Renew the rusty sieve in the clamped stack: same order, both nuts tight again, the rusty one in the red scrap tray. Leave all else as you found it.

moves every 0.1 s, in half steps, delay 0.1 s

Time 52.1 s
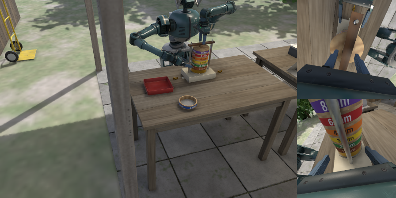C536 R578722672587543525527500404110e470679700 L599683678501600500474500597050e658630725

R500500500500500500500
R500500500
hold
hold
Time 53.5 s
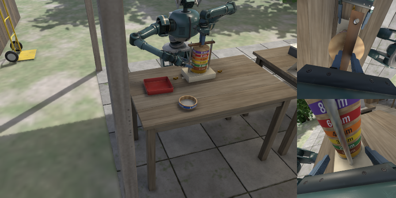C536 R578722672587542524527500404110e470679700 L599683679500600500474500597027e659630725

L500464500
L501448501
L507444501
L541454500
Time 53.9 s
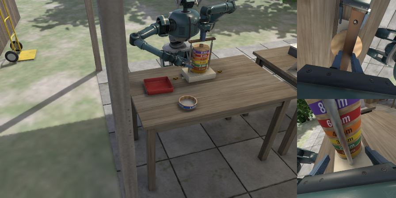C536 R578722672587542524527500404110e470679700 L600673679500600500474500597027e657627727

L579472500e550492528
L602490502e568500533
L605502505e570510533
L605506502e568518533
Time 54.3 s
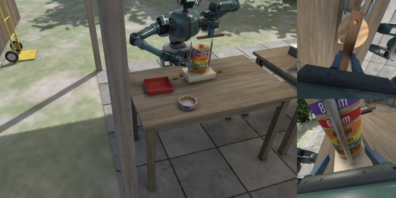C536 R578722672587542524527500404110e470679700 L620670679500600500474500597027e671628734

L606506501e562518533
L608506502e558520535
L606508504e552520535
L602520502e551524534
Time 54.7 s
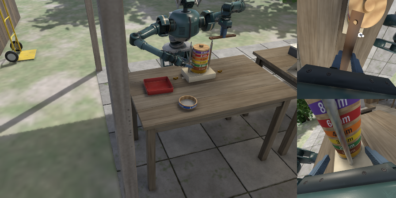C536 R578722672587542524527500404110e470679700 L643671680500600500474500597027e684632742

L596534503e548530531
L582558503e545536528
L568578504
L547590503
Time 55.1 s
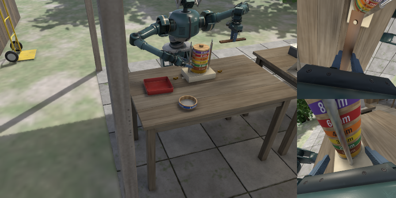C536 R578722672587542524527500404110e470679700 L660681680500600500474500597027e692638746

L528600502
L516602501
L509604503e516536501
L509604503e513534501
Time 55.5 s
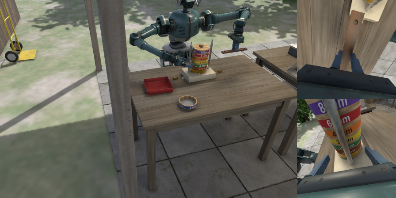C536 R578722672587542524527500404110e470679700 L667706681500600500474500597027e699649749

L509604503e510536495
L509606503
L507604501
L504606501
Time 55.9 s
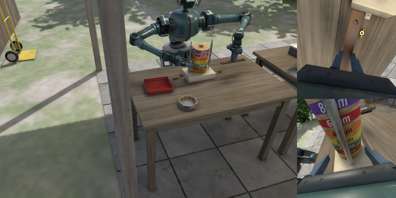C536 R578722672587542524527500404110e470679700 L668730681500600500474500597027e701658747

L501602501
L500588500
L500570500
L500550500e494516489
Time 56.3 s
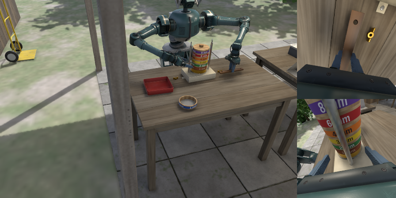C536 R578722672587542524527500404110e470679700 L668749681500600500474500597027e700667744

L500534500
L501514499
L501506501
hold
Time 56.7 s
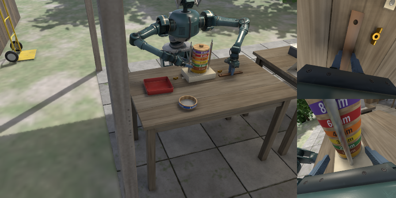C536 R578722672587542524527500404110e470679700 L668753681500600500474500597027e700668743

hold
L501502501
L501500501500500500523
hold
L500500500
hold
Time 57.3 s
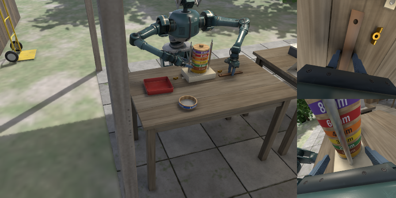C536 R578722672587542524527500404110e470679700 L669753681500600500474500597048e700668743

hold
hold
L500496500
L500474500
L496452502499500501540
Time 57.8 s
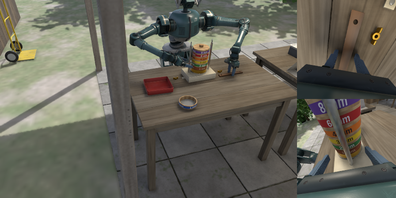C536 R578722672587542524527500404110e470679700 L668752681500600500474500597050e700667744

L483448506498500511540
L469456509494500524540
L462462511492500531540
L458466513491500533538
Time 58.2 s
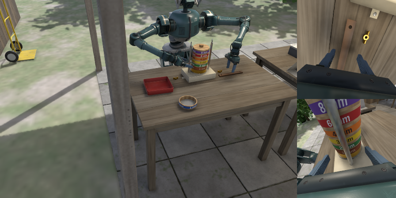C536 R578722672587542524527500404110e470679700 L664742683488599496474500597077e704665750

L457468514491500533500
L459468514491500533500
L458468513491500536500
L456468511491500536500
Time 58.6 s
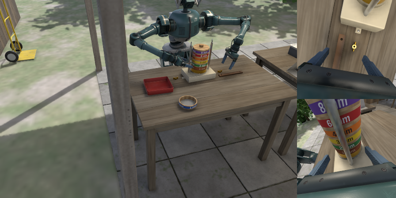C536 R578722672587542524527500404110e470679700 L654734686463592490474500597110e708668759

L456468508491500533500e511506529
L455472507491500533500
L452474504491500533500
L452476502490498534500
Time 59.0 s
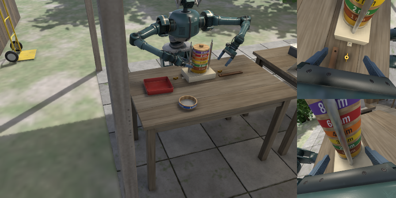C536 R578722672587542524527500404110e470679700 L646728688444581485474500597110e709670763

L446478496490500534500
L442484492491500533500
L436488486493500534500
L437490485491500533500
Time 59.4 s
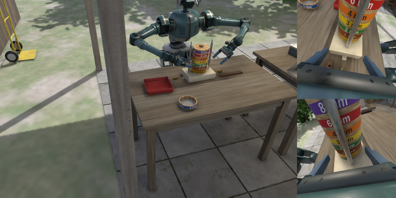C536 R578722672587542524527500404110e470679700 L632723687423560479473500596110e709677763

L446494485492500529500
L459496489494500521500
L477496492496500513500
hold
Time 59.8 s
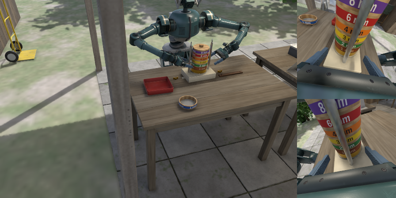C536 R578722672587542524527500404110e470679700 L621722684413543476474500597110e708683760

L500500500
hold
R504502501 L496502502
R523504505 L474506498
R543508507 L453508494e489498471
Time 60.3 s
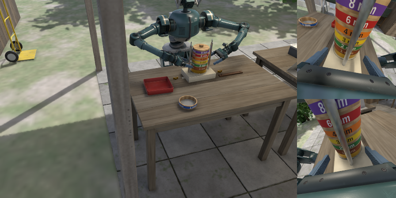C536 R579722672587542524526500404110e471679699 L620722684413542476473500596110e707683759

R543508507 L452508493e486496465
R534506507 L462504494
R527502506 L470502494
R523500508500500500486 L476502494500500500486
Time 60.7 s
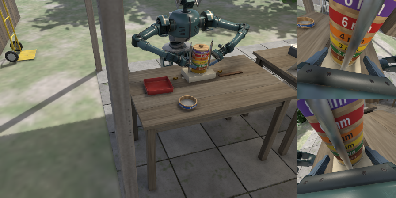C536 R588723674587542524527500404110e476681695 L610723682413543476474500596110e704683752

R517500505 L483502495
R511500502 L490500496
L490500499
hold
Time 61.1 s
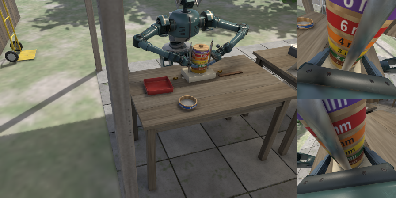C536 R590723675587542524526500404102e477681694 L608724681413543476473500596101e703683751

R507500504500500500493 L490500499499500501493
L490500499499500501504
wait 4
R509490503 L490490499
R509478503 L490476499
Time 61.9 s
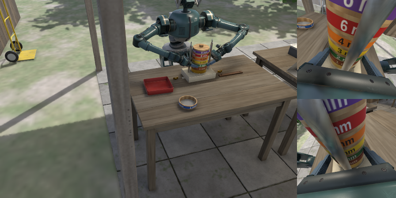C536 R590723675587543524526500403101e477680694 L608724681413543476473500596101e704683751

R509460505 L490458499
R509444505 L490442502
R509420505e499462499 L492420500
R509402505 L490402499
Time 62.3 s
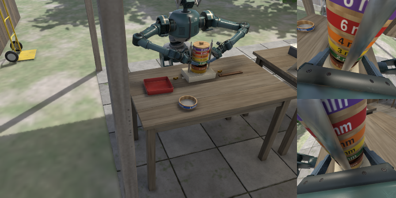C536 R590714674587543524526500403101e476674695 L608714681413543476473500596101e705677751

R509392505 L489390500
R509390505 L489386500e499442501
R509388505e504454501 L489384500
R509388508e507452501 L487388505
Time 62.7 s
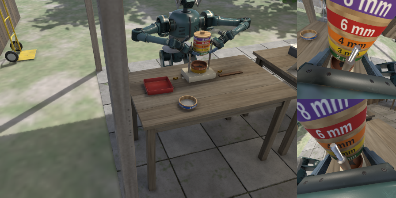C536 R590691674587543523526500403100e475665696 L608691681413543476473500596101e705664753

R504396525e502458507 L482396522
R497412550e489468517 L476414546
R488446580e471484531 L467446576
R482482601e462496541 L462482596
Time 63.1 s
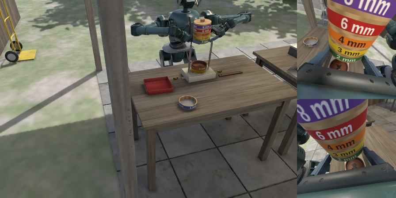C536 R588671681587543523526500403100e471658701 L606671688413543475472500596101e706656758

R483518600 L462518596
R487546587 L464548582
R496574557 L473580552
R504594531 L482600525
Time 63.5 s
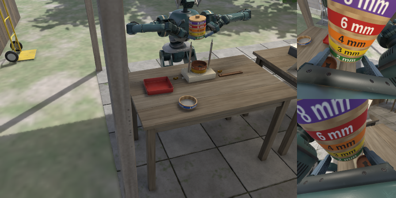C536 R583676698588543523525499403100e464661708 L602675705413543474472500596101e708657766

R508606518 L486610509
R508608515 L486612509
R505604521e509528487 L483610515
R504604528e508528486 L482608522
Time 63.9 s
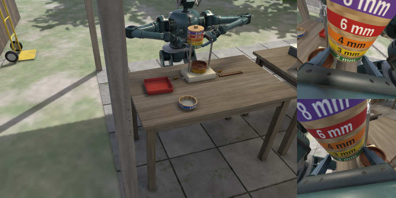C536 R582701702588543523525500403100e462670709 L601701709413542475472500596101e710668765

R501602540e510530490 L481604532
R499598548 L477602542
R499598548 L477600542
R500598544 L479598537
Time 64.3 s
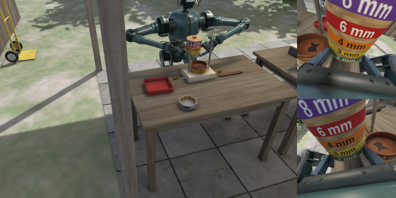C536 R580721708587543523525500403100e462676710 L599722715413542475472500596101e709674764

R502594532 L481594526
R506586520 L486584515
R509566511 L489564506
R509544508 L489544503
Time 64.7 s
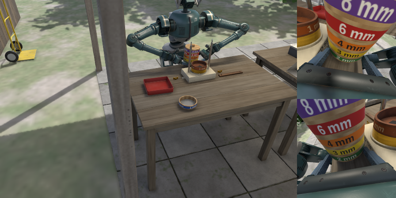C536 R579742714587543523526500403100e463686709 L597742721413542475472500596101e708688763

R510530507 L489528500
R509522505 L489520500
R509512505 L489508500499502501500
hold
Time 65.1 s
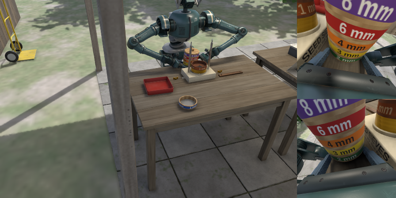C536 R579750714587543523526500403100e465691709 L597750721413542475472500596101e707696766

hold
R507496504501498499510 L497504503501502499510
R503496503 L502502504
R501496501 L502502504
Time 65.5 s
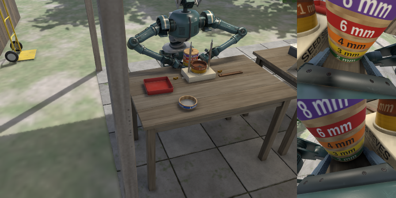C536 R579750714587543524527500404104e465691709 L597750721413542475473500596105e707696766

R494498500 L506500500
R474488492 L514498502
R453476486 L523496508
R447460483495496506500 L527494509
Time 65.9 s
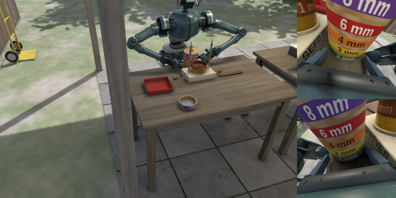C536 R576749714587543524527500404110e463690711 L599750722413543476473500596110e707696768

R451444485489492514500 L526494508
R464436486487488523500 L516496504
R477436487485486527500
R487438485483486530500
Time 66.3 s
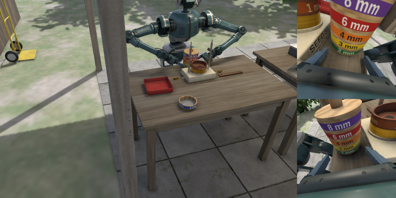C536 R566737710581553526532496405110e456680719 L604749723413543476473500596110e709695776

R491440483483486530460e511472477 L500500500
R501444482483486530460e523472455
R514450480483486530460e539470438
R523458478484486529460e553464426
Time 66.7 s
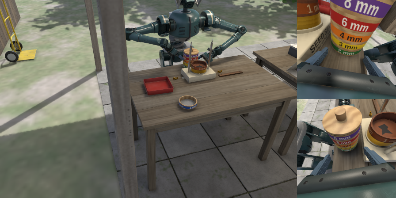C536 R564724706563573524543493410099e458674715 L604749723413543476473500596110e709695776

R530462476484486529460e570460420
R539466476483486530460e582456418
R543466475481486529460e594448426
R544468473482486527467e596446439
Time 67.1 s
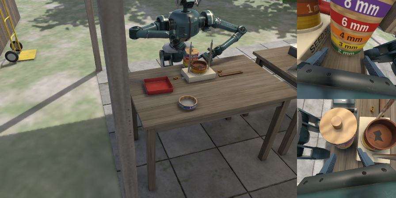C536 R572714701540590519555493417058e478662694 L604749723413543476473500596110e709695776

R543472472484486529500e599446450
R542484470483486530500
R541502468481486529500
R540528463482486527500
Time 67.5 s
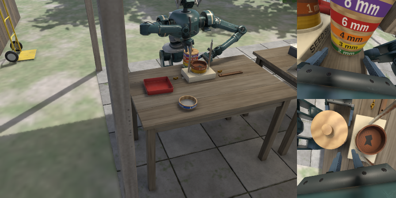C536 R582709694516598509565496424030e500652684 L604749723413543476473500596110e709695776

R537552463484488526500
R526564475489492517500
R512564487
R503560494
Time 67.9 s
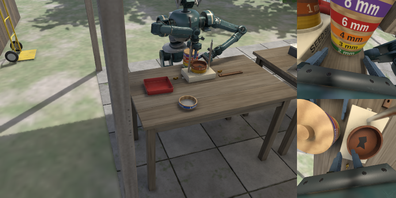C536 R589720688500600500571500430030e515654680 L604749723413543476473500596110e709695776

R500552500500500500500e508520494 L500500500
R500532503e506508497
hold
R500500500
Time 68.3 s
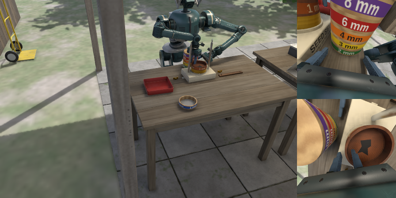C536 R589729688499600500571501430030e516657680 L604749723413543476473500596110e709695776

hold
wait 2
R500498500
R500496500499500499470
hold
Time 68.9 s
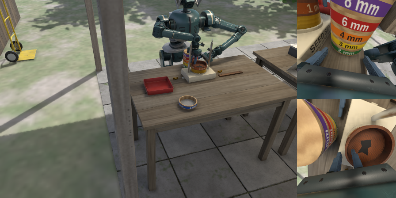C536 R589729688500600500571500430030e516657680 L604749723413543476473500596110e709695776

hold
hold
hold
hold
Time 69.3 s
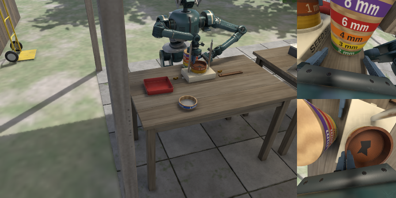C536 R589728688501600500571499430004e516657680 L604749723413543476473500596110e709695776

R499498499
R500486500
R500466500
R499438501
R496418507
